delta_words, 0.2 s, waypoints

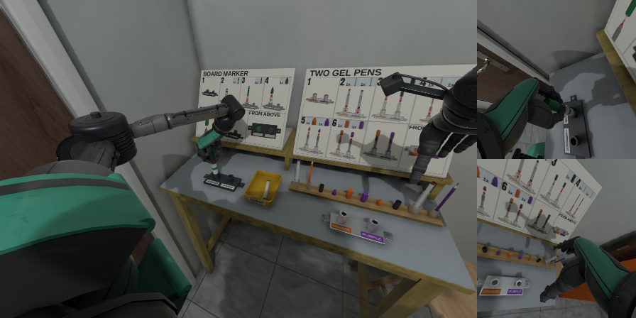R 357 266 305, 0 100 0, 71 0 70, 96, tips 15 -12 123, 21 106 124, 4 106 125, -13 107 122, -28 104 102. L -139 387 560, 0 100 1, 100 0 -8, 12, tips 15 -32 124, 23 -59 125, 6 -59 126, -10 -43 56, -22 -42 51. Base. Camera 494, -6 58 81, 99 10 0

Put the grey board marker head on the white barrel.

R right 0 L down 5 near 1 close 12t501484495i498508497m499507497r500500500l500500500 B500500500
